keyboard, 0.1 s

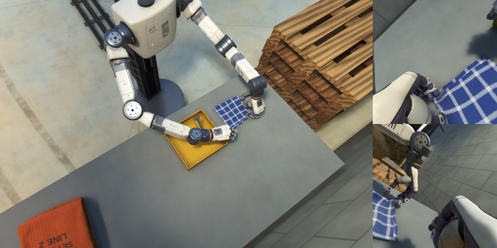R 261 1119 445, 66 74 12, 73 -67 13, 0, tips 21 44 80, 18 48 125, 6 44 75, -10 41 66, -22 39 60. L 384 1169 601, -17 95 26, -54 -31 78, 35, tips 15 -22 124, 21 -71 125, 4 -72 125, -12 -73 121, -27 -75 109. Base. Camera 2006, 2 91 40, 100 -2 0

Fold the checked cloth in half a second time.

L> d3 s3
